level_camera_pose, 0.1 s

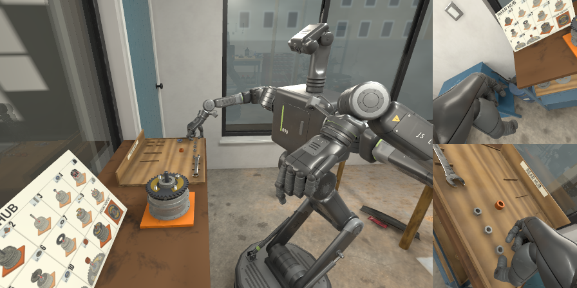R -127 587 1291, -1 100 0, -84 0 -54, 16, tips 17 25 107, 17 68 108, 7 43 74, -10 40 66, -21 39 59. L 169 315 409, -1 100 1, 93 0 38, 33, tips 15 -14 124, 15 -80 125, 6 -43 74, -10 -40 66, -21 -39 60. Base. Camera 617, 0 43 90, 100 0 0
R468647573499600500416500446016t500500500i500500500m500500500r500500500l500500500 L542579352499600501593500538033t500500500i500500500m500500500r500500500l500500500 B500500500

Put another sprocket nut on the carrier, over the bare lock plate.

R468650572500600500416500446016m500500499l499500500 L542579352500600501593500538033t499500500
